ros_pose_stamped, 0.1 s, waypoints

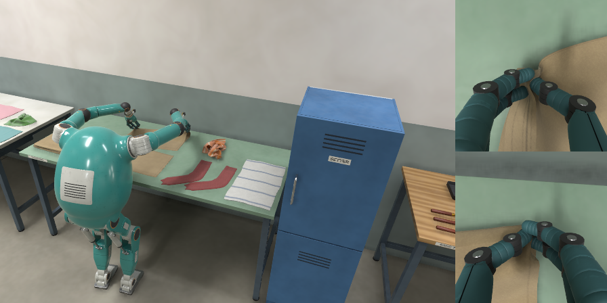R 789 -280 866, 56 -20 -81, -11 -98 17, 0, tips 0 -7 144, 12 -3 145, -12 3 146. L 730 118 859, 44 -4 -90, -9 -100 -1, 0, tips 0 6 144, 12 -4 147, -12 -10 142. Base. Camera -1410 -966 2030, 85 14 -51, 19 -98 5
right_pose: {position: {x: 0.7892, y: -0.2795, z: 0.8663}, orientation: {x: 0.950, y: -0.027, z: 0.295, w: 0.097}}
right_gripper: {position: 0.0000}
right_thumb: {thumb_x: 0.0000, thumb_y: -0.0073, thumb_z: 0.1435}
right_index: {index_x: 0.0115, index_y: -0.0027, index_z: 0.1452}
right_middle: {middle_x: -0.0115, middle_y: 0.0035, middle_z: 0.1463}
left_pose: {position: {x: 0.7302, y: 0.1182, z: 0.8589}, orientation: {x: 0.973, y: -0.046, z: 0.224, w: 0.008}}
left_gripper: {position: 0.0000}
left_thumb: {thumb_x: 0.0000, thumb_y: 0.0065, thumb_z: 0.1441}
left_index: {index_x: 0.0115, index_y: -0.0040, index_z: 0.1472}
left_middle: {middle_x: -0.0115, middle_y: -0.0100, middle_z: 0.1423}
base: {forward: 0.0000, left: 0.0000, turn_left: 0.000}

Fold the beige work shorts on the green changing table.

right_pose: {position: {x: 0.7676, y: -0.2735, z: 0.9063}, orientation: {x: 0.950, y: -0.027, z: 0.295, w: 0.097}}
right_thumb: {thumb_x: 0.0000, thumb_y: 0.0015, thumb_z: 0.1396}
right_index: {index_x: 0.0115, index_y: -0.0101, index_z: 0.1420}
right_middle: {middle_x: -0.0115, middle_y: -0.0056, middle_z: 0.1418}
left_pose: {position: {x: 0.7155, y: 0.1154, z: 0.8789}, orientation: {x: 0.965, y: -0.038, z: 0.259, w: 0.006}}
left_thumb: {thumb_x: 0.0000, thumb_y: -0.0192, thumb_z: 0.1268}
left_index: {index_x: 0.0115, index_y: 0.0230, index_z: 0.1321}
left_middle: {middle_x: -0.0115, middle_y: -0.0009, middle_z: 0.1378}
base: {forward: 0.0006, left: -0.0006, turn_left: 0.000}
